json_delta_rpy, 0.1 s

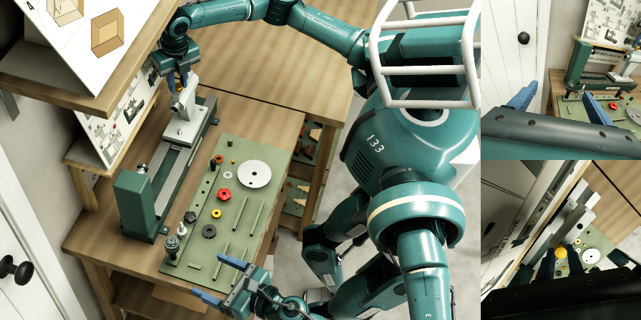R 560 -228 272, 0 0 -100, -82 -57 0, 23. L 445 257 196, 83 -49 -26, -51 -86 -1, 86. Base. Camera 406 776 1324, -1 -59 -80, -100 -3 4

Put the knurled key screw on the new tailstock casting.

{"right": {"rotation": {"roll": 0.0, "pitch": 0.0, "yaw": -5.5}, "grip": 0.00}}
